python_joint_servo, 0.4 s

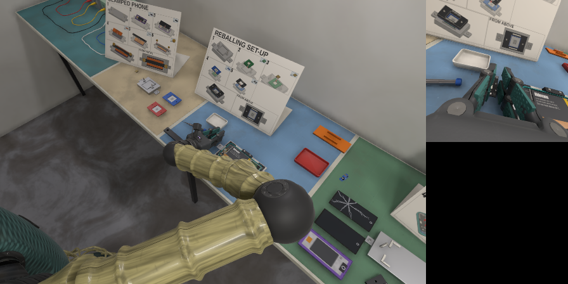R joints 110 47 43 123 15 77 122, 787 -284 31, 87 -28 -41, -31 -95 0, 14. Torso joints 546. Base. Camera 218 -550 856, 52 26 -81, 44 -90 -1
arm.servo_j([1.922, 0.821, 0.755, 2.146, 0.253, 1.342, 2.124])
arm.gripper.move(0.014)
torso.move(0.546)
base.move(0.000, 0.000, 0.000)

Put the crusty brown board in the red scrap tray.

arm.servo_j([1.923, 0.820, 0.756, 2.146, 0.255, 1.343, 2.124])
arm.gripper.move(0.026)
